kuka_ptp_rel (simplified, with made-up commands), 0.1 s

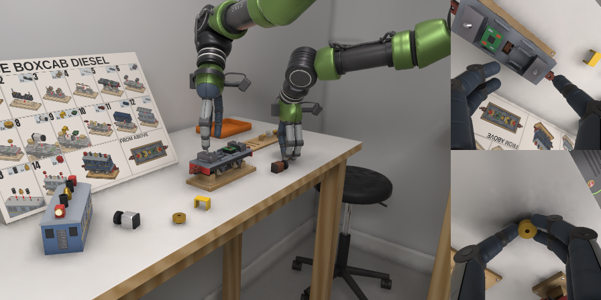R joints -10 2 75 -34 -55 -117, 498 -195 18, -4 3 -100, -78 62 5, 14, tips 0 -16 144, 12 15 145, -12 15 146. L joints -25 32 46 -23 -110 -37, 561 45 108, 2 -1 -100, -50 87 -2, 66, tips 0 44 146, 12 -40 147, -12 -40 147. Torso joints 843. Base. Camera 26 689 351, 58 -76 -31, -79 -61 2

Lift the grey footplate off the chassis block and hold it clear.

R: GRIP(0.0)
L: PTP_REL {A1 -0.82, A2 -1.93, A3 3.07, A4 -2.88, A5 4.29, A6 -9.42}
L: GRIP(68.5)
